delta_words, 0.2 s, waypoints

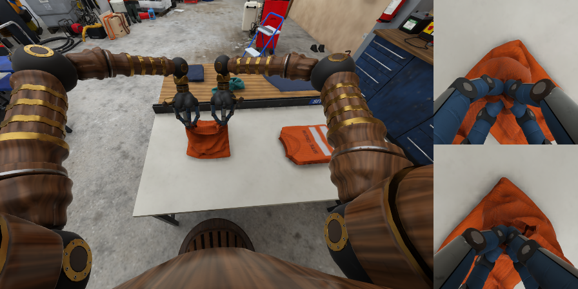R 40 600 574, 4 94 -35, -100 2 -5, 5, tips 0 -7 180, 6 4 182, -6 18 179, -17 0 175. L -157 600 555, 4 94 -35, -100 3 -5, 5, tips 0 9 179, 14 -3 179, -1 -15 176, -16 -1 175. Base. Head -5 55. Camera 815, 0 82 57, 100 0 0

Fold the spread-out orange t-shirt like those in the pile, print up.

R left 1 down 26 away 35 tipaway 1 close 5t500533475i449496459m506457466r535500473 L left 2 down 27 away 35 tipaway 1 close 5t500469477i456503464m501536472r533500475 B500500500 E499500
